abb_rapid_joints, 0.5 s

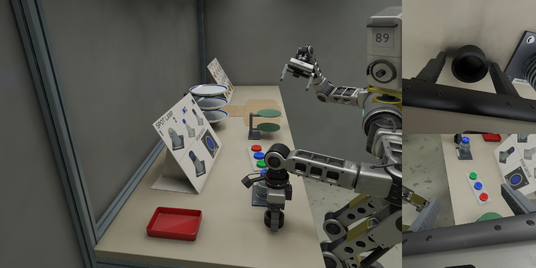R joints 77 39 -29 103 114 -90 138, 400 -88 291, 3 84 -54, 92 19 35, 110. L joints 92 98 -88 100 -89 94 18, 319 528 21, 0 -1 -100, 28 -96 1, 80. Torso joints 338. Base. Camera 163 1233 602, 45 -80 -39, -88 -47 -5
T_ROB_R: MoveAbsJ [76.8,38.6,-29.2,103.0,114.4,-89.7,138.4], vmax, fine, tool0;
T_ROB_R: g_MoveTo 110.0;
T_ROB_L: MoveAbsJ [92.0,97.5,-88.2,99.6,-89.2,93.7,18.2], vmax, fine, tool0;
T_ROB_L: g_MoveTo 79.9;
Set_torso [337.5];
Set_base [0.0,0.0,0.0];

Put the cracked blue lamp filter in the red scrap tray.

T_ROB_L: MoveAbsJ [97.0,101.2,-79.0,103.6,-85.8,96.8,10.9], vmax, fine, tool0;
T_ROB_L: g_MoveTo 76.8;
Set_base [-0.2,0.0,0.0];
